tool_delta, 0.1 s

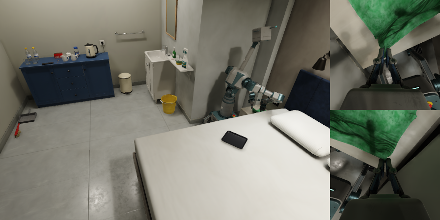R 1343 1520 2131, 14 99 6, 79 -7 -61, 4. L 1269 1520 2288, 25 97 0, -22 5 -98, 4. Base. Camera 1956, 0 57 82, 100 0 0

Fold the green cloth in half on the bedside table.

R528514485497504502502 L529479487503501500502 B500500500
